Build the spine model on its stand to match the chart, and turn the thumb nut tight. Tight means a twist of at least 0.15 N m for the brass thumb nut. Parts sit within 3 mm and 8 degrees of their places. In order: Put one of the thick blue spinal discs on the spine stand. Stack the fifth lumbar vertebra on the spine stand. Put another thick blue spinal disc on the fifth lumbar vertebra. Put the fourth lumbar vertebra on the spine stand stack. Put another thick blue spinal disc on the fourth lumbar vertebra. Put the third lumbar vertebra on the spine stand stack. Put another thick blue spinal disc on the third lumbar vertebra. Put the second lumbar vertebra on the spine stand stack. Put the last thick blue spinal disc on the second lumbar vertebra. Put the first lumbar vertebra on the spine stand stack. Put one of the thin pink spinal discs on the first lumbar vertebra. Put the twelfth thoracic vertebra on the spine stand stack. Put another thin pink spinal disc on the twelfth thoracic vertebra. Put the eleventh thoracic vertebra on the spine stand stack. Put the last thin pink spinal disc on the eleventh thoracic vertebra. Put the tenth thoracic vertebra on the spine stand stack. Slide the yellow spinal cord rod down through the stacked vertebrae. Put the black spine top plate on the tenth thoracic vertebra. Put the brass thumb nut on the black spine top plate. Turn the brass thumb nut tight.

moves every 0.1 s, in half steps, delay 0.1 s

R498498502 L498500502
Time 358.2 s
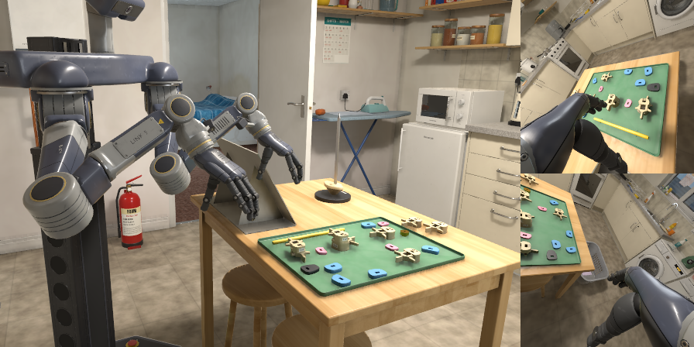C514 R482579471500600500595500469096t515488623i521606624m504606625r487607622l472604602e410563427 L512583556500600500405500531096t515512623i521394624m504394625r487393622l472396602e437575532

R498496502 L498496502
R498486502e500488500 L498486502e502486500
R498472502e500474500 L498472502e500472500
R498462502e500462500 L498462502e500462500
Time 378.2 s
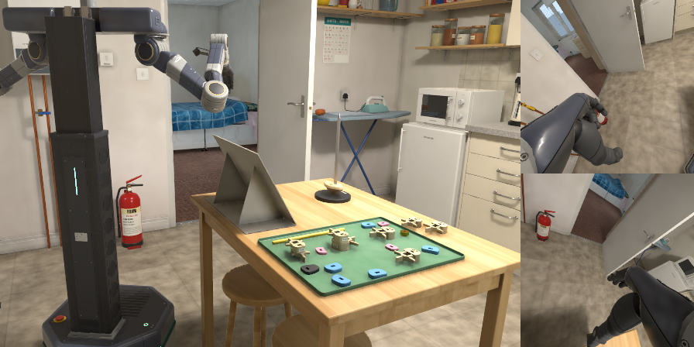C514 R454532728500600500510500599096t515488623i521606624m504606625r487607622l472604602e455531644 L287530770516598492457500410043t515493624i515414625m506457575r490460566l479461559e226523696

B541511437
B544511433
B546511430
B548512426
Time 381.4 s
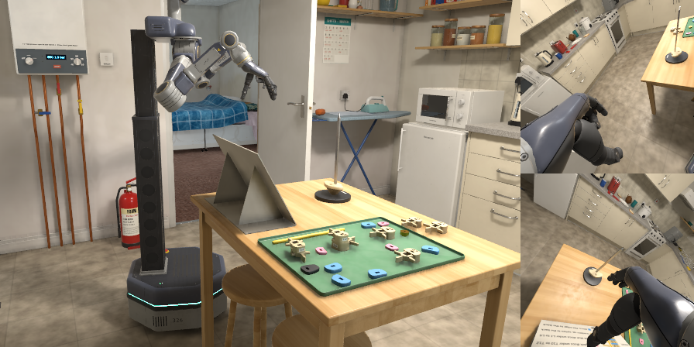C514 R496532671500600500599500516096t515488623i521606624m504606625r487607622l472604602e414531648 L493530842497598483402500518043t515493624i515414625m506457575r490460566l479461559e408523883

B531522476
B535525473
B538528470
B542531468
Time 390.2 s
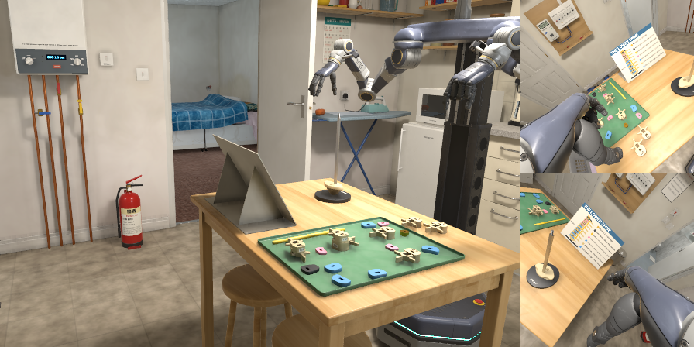C514 R571532736500600500418500443096t515488623i521606624m504606625r487607622l472604602e632531794 L648530583496598517596500526043t515493624i515414625m506457575r490460566l479461559e744523588

B542553424
B541553426
B540551429
B538548433
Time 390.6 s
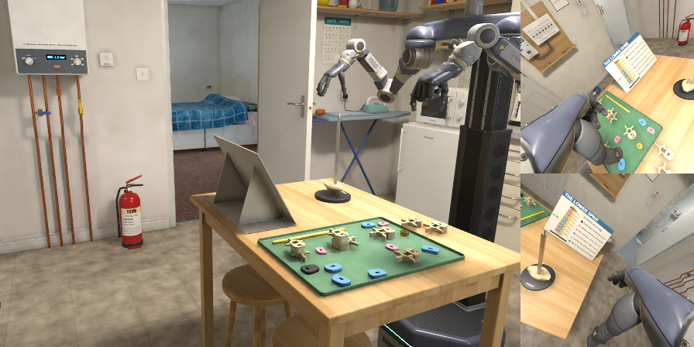C514 R580532736500600500407500463096t515488623i521606624m504606625r487607622l472604602e653531778 L619531569500598518600500503043t515493624i515414625m506457575r490460566l479461559e713523551

B534545437
B531542442
B528538448
B525533455
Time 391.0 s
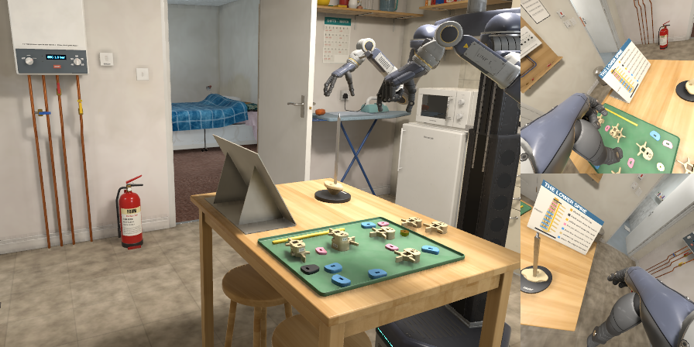C514 R587532734500600500402500482096t515488623i521606624m504606625r487607622l472604602e667531761 L593531562503598518599500484043t515493624i515414625m506457575r490460566l479461559e681523526

B521528462
B516522469
B512517477
B508511485
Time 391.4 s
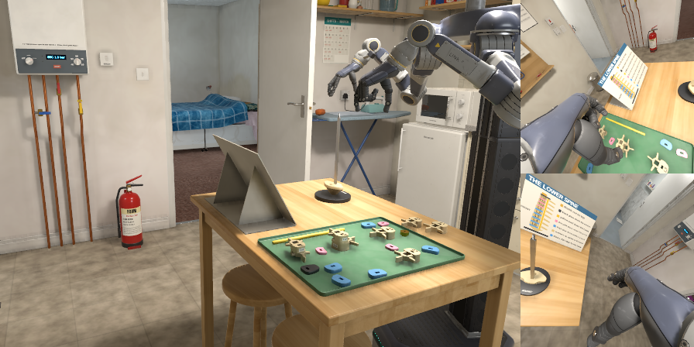C514 R590532732500600500400500493096t515488623i521606624m504606625r487607622l472604602e674531749 L578531561505598517596500473043t515493624i515414625m506457575r490460566l479461559e659523514

B504506493
hold
hold
hold
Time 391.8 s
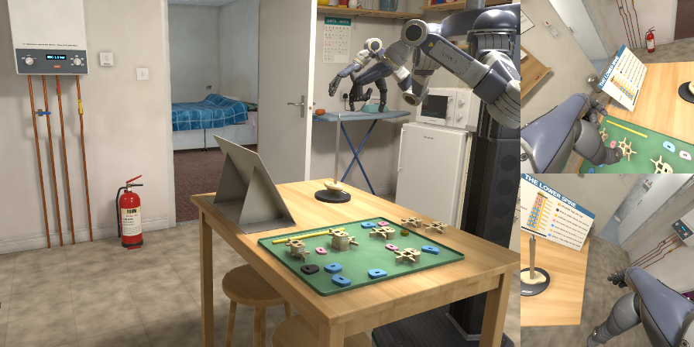C514 R591532732500600500400500495096t515488623i521606624m504606625r487607622l472604602e675531746 L576530561505598517596500471043t515493624i515414625m506457575r490460566l479461559e654523512

hold
hold
hold
hold
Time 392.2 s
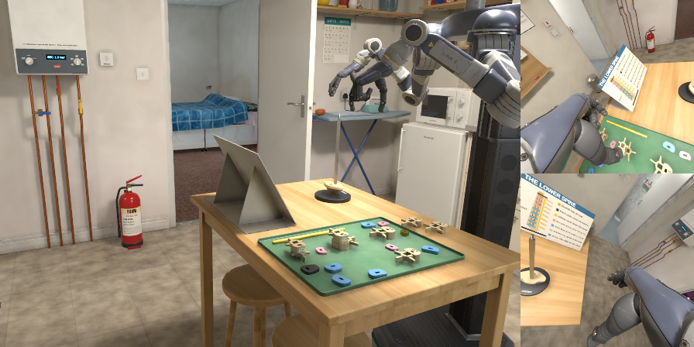C514 R591532732500600500400500494096t515488623i521606624m504606625r487607622l472604602e675531746 L575531561505598517596500471043t515493624i515414625m506457575r490460566l479461559e654523512

hold
hold
R502504500 L502504500
R502516500e498516500 L502516500e498516500
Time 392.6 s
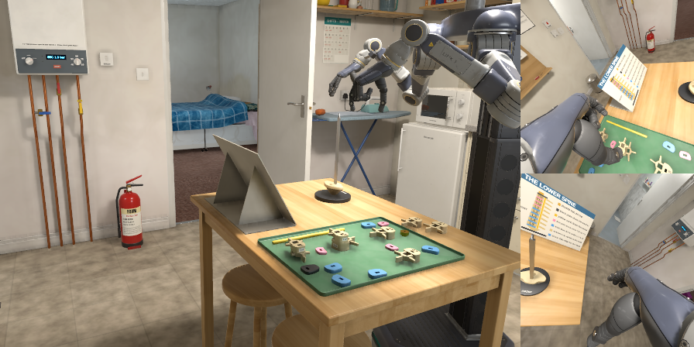C514 R591532732500600500400500495096t515488623i521606624m504606625r487607622l472604602e675531746 L575530561505598517596500471043t515493624i515414625m506457575r490460566l479461559e654523512

R502530500e498532502 L502530500e498532498
R502542500e498542500 L502542500e498542500
R502550500e501548496 L502550500e503548504
R502550500e501548496 L502550500e503548504
